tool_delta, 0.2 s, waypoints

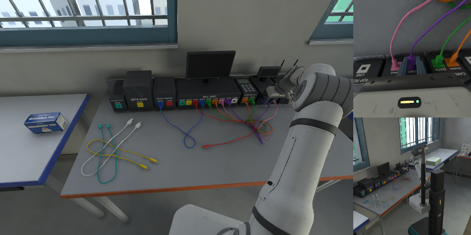R 515 552 665, -3 94 35, -100 0 -7, 20. Base. Head 17 46. Camera 604, 0 72 70, 100 0 0

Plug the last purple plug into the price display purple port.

R494501503500502499480 B500500500
